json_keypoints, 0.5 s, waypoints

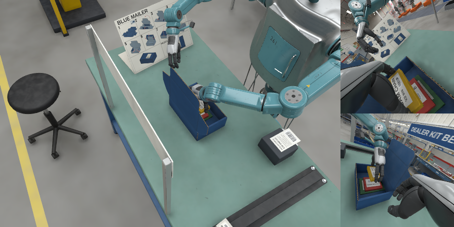R 522 -236 183, -12 25 -96, 75 66 8, 26, tips 15 26 125, 21 67 125, 4 67 125. L 521 -33 108, 0 -2 -100, -5 100 -2, 96, tips 15 16 120, 21 -105 124, 5 -104 125. Base. Camera 1007 574 1135, -27 -49 -83, -88 48 0
{"right": {"points": [535.6, -265.0, 298.0, 504.7, -250.6, 180.7, 538.8, -220.4, 184.3], "thumb": [14.9, 26.3, 124.5], "index": [21.5, 66.9, 125.5], "middle": [3.9, 67.1, 125.3]}, "left": {"points": [521.1, -30.9, 228.1, 518.0, 24.4, 106.9, 523.8, -91.4, 109.4], "thumb": [15.0, 16.4, 120.4], "index": [20.8, -104.5, 124.0], "middle": [4.6, -103.5, 125.3]}, "base": [0.0, 0.0, 0.000]}

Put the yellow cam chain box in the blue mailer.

{"right": {"points": [535.4, -265.2, 297.3, 504.9, -250.9, 179.9, 538.6, -220.7, 183.6], "thumb": [14.8, 26.8, 124.5], "middle": [3.9, 67.0, 125.3]}, "left": {"points": [523.7, -31.1, 201.1, 520.7, 21.5, 79.9, 526.7, -89.3, 82.4], "thumb": [12.7, 5.3, 122.5], "index": [20.1, -90.2, 127.0], "middle": [4.3, -92.6, 125.9]}, "base": [-0.6, -0.1, 0.000]}
